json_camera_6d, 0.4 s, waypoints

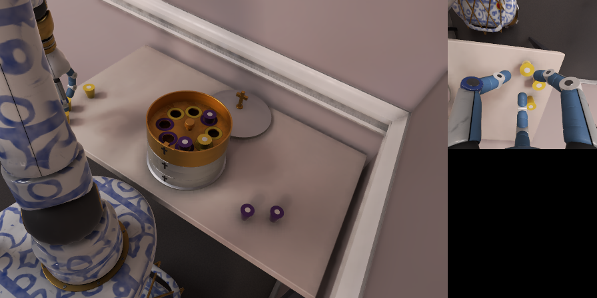R -415 -126 776, -14 63 76, -57 -68 46, 43, tips 0 -30 146, 26 15 147, -26 15 147. Base. Camera 664, 14 -63 -77
{"arm": {"position": [-0.415, -0.126, 0.776], "rotation": [-0.807, 0.376, -0.456, -0.574, -0.680, 0.455], "gripper": 0.043, "thumb": [0.000, -0.030, 0.146], "index": [0.026, 0.015, 0.147], "middle": [-0.026, 0.015, 0.147]}, "base": [0.000, 0.000, 0.000]}

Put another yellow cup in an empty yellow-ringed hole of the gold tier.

{"arm": {"position": [-0.431, -0.112, 0.802], "rotation": [-0.807, 0.374, -0.458, -0.572, -0.687, 0.447], "gripper": 0.043, "thumb": [0.000, -0.030, 0.146], "index": [0.025, 0.014, 0.147], "middle": [-0.026, 0.014, 0.147]}, "base": [0.000, 0.000, 0.001]}
